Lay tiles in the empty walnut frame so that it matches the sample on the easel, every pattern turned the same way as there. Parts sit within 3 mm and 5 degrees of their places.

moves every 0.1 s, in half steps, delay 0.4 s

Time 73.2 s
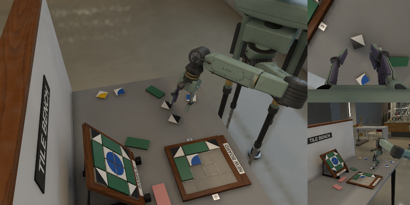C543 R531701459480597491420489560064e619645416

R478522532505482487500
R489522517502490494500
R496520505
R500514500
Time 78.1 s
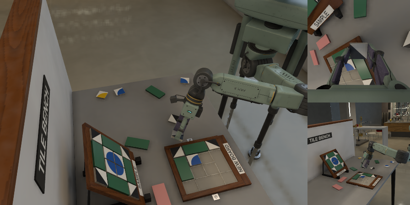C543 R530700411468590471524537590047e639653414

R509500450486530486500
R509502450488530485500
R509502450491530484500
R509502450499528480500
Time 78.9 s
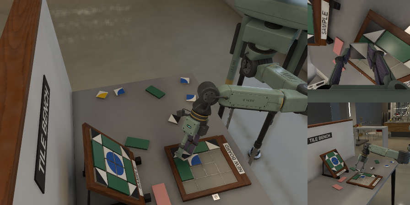C543 R534701389473591469569541559047e639654414

R511508451516522478500
R509510452518524481500
R508512454517526483500
R506514464513522488500
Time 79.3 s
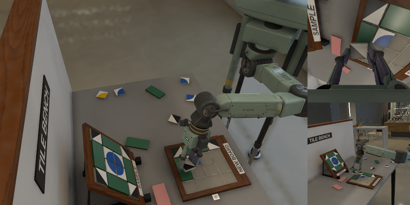C543 R536701377486597482585521548047e630654412

R507516475507518492500
R504518489501510496500
R499518497
R498512499
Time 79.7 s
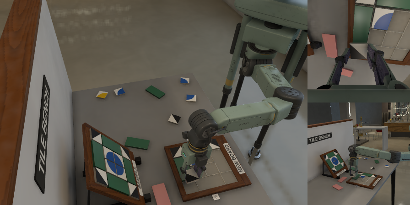C543 R538704367498600498595503532047e616657412

R500506500
hold
hold
hold
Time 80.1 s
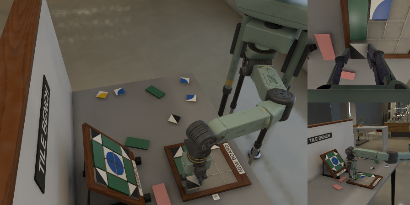C543 R539708365500600500596500526047e615659412

R500510500502500501500
R502520501
R502524501
R500520500
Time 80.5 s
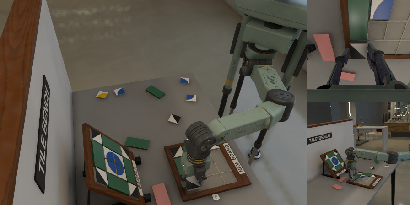C543 R539708365500600500596500526047e615659412

R499514497
R498508495
hold
hold
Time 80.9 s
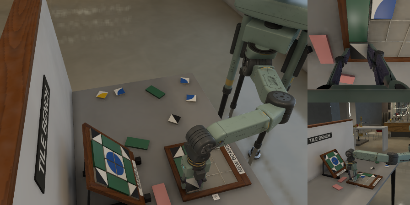C543 R539713365500600501596500526047e616661411

R501502498500500500510
R501502498500500500508
hold
hold
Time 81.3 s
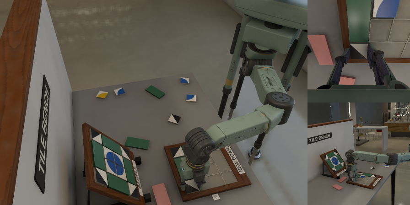C543 R539714365500600501596500526047e615662411

hold
hold
R499488502
R499478504498500499508
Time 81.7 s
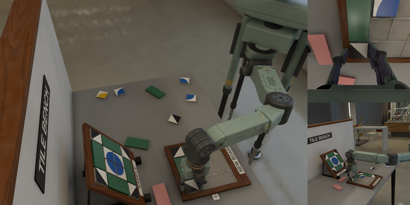C543 R539714364500600501596500526056e615662411

R502470513495492502500
R504468529491486507500
R509470552485482512500
R510474572481480517500
R510480580480480520500
